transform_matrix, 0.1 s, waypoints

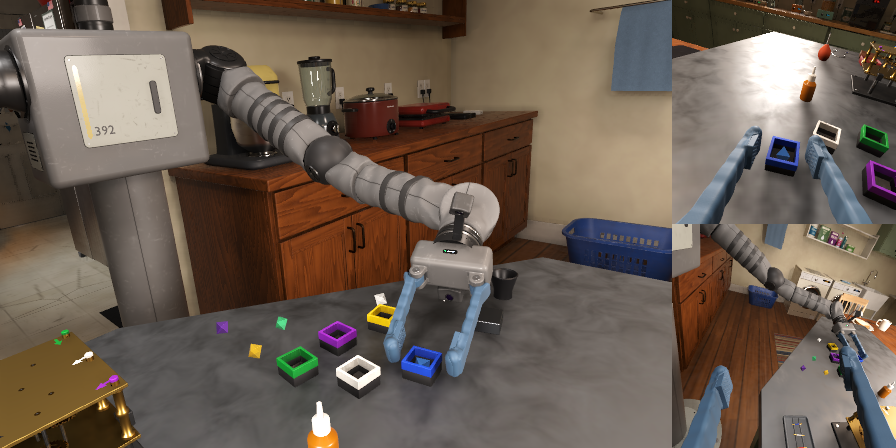R 358 -302 218, 14 95 -29, 90 0 44, 124. L 764 40 28, 32 -88 -36, -94 -35 1, 53. Camera 1026 -309 318, -71 63 -30, 68 73 -7
right matrix: -0.414 0.899 0.144 0.358 0.322 -0.003 0.947 -0.302 0.852 0.438 -0.288 0.218; gripper: 0.124
left matrix: 0.130 -0.938 0.321 0.764 -0.331 -0.346 -0.878 0.040 0.935 0.008 -0.355 0.028; gripper: 0.053

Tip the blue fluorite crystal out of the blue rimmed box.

right matrix: -0.414 0.899 0.144 0.358 0.321 -0.004 0.947 -0.302 0.852 0.438 -0.287 0.218
left matrix: 0.129 -0.939 0.318 0.766 -0.335 -0.343 -0.878 0.039 0.933 0.007 -0.359 0.024
